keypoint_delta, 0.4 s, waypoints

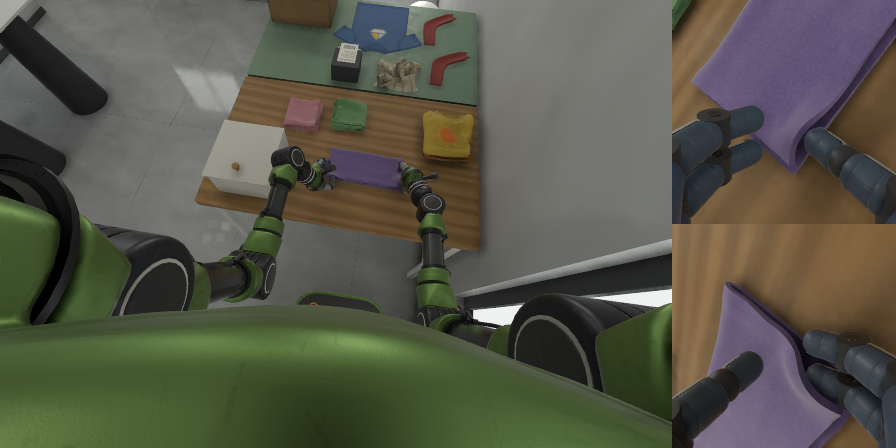R 238 834 506, -7 77 63, 29 62 -73, 24, tips 0 -21 146, 12 20 147, -12 20 146. L -24 835 520, 40 70 59, 36 48 -80, 24, tips 0 21 146, 12 -20 146, -12 -20 147. Base. Camera 871, 0 93 36, 100 0 0

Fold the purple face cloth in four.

R530488464498497503501502497t500500500i500500500m500500500 L477485483499498504502502497t500501500i500500500m500500500 B500500500
